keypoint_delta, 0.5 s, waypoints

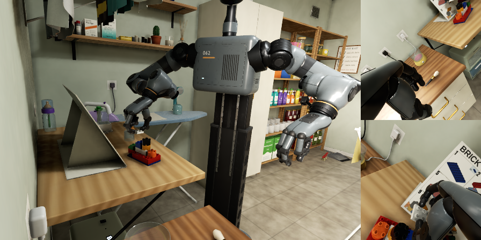R -153 231 752, -2 100 -1, -77 -2 -64, 14, tips 17 25 108, 26 66 109, 6 44 67, -13 41 59. L 329 225 552, 0 100 0, 93 0 38, 41, tips 17 -18 123, 26 -76 124, 6 -75 124, -13 -40 67. Base. Camera 347, 1 23 97, 100 -5 0

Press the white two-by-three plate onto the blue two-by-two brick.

R500537539493499492514501510t501510496i499490495m500501497r500501498 L499500500505501501497501497t500500500i500500500m500500500r500500500 B500500500
